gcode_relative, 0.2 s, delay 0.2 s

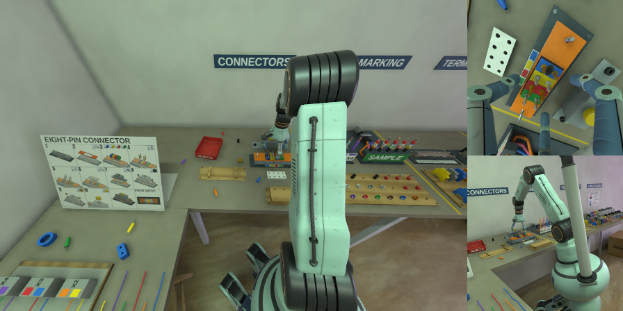R 300 -400 69, -1 0 -100, 70 -72 -1, 89, tips 0 -53 147, 46 26 147, -46 26 147. Base. Head -45 45. Camera 39 153 609, 50 -50 -71, -70 -71 0

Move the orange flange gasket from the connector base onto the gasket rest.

G91 G1 X0.0 Y0.1 Z-9.6 A0.0 B0.0 C0.0 S89.8
